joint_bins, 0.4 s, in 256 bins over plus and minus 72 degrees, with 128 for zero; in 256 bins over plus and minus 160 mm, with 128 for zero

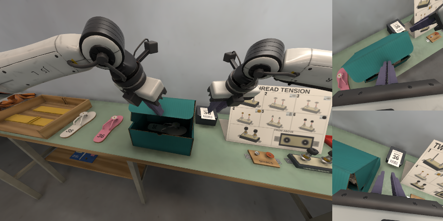R joints 113 43 -96 107 -101 79 60, 560 -173 209, 54 2 -84, 9 -99 4, 24. L joints 105 35 -78 113 -96 83 49, 488 52 238, 47 -27 -84, -51 -86 -1, 4. Torso joints 243. Base. Head 4 34. Camera 158 5 470, 82 5 -57, 6 -100 0

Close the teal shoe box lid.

121 100 131 73 146 130 88 48 133 123 122 134 118 136 164 14 128 128 128 128 128 128
